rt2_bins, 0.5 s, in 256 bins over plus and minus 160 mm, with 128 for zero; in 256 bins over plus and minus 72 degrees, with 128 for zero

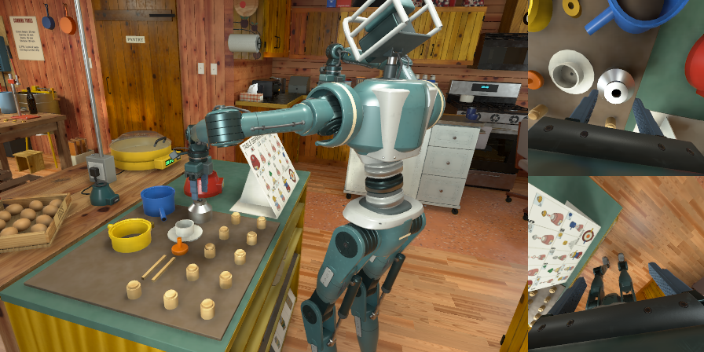R 395 -131 376, 0 0 -100, 0 -100 0, 110. L 359 493 109, 0 0 -100, 63 -77 0, 62. Base. Camera -599 882 566, 77 -53 -36, -56 -83 3

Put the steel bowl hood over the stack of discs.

0 128 128 128 128 128 128 0 128 129 112 128 128 128 112 128 128 128
